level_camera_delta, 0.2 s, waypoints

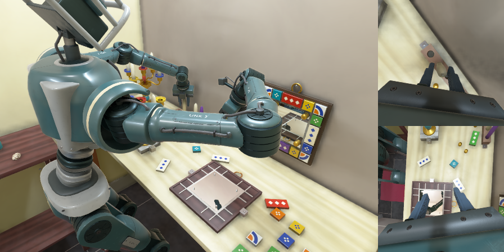R 122 465 761, -36 90 23, 54 0 84, 61. L -20 623 1235, 5 95 31, 99 -1 -14, 33. Base. Camera 707, 1 53 85, 100 -1 0

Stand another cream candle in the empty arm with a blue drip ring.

R500500501499500499500 L500500500500500500479 B500500500
